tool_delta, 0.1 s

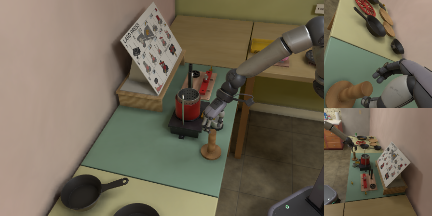R 154 804 825, 0 100 0, -84 0 -54, 38, tips 13 14 104, 20 65 105, 5 64 105, -8 34 56. Base. Camera 943, -3 65 76, 100 5 0

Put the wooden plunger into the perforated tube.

R501502527500500500501t500500500i500500500r500500500 B500500500
